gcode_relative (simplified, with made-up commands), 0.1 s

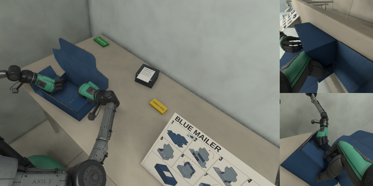R 477 -66 85, 17 47 -87, -11 88 45, 49, tips 15 -10 123, 20 54 125, 4 54 125, -13 55 121, -28 57 109. L 488 132 29, 83 7 -56, 7 97 24, 0, tips 15 -39 124, 21 -53 126, 4 -49 124, -12 -44 120, -27 -49 110. Base. Camera 136 -512 775, 59 25 -76, 52 -84 13

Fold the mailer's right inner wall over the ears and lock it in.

T1 G91 G1 X0.9 Y0.4 Z-4.7 A-2.8 B-1.2 C-0.6 S47.8
T2 G91 G1 X0.0 Y0.0 Z0.0 A0.0 B0.0 C0.0 S0.2
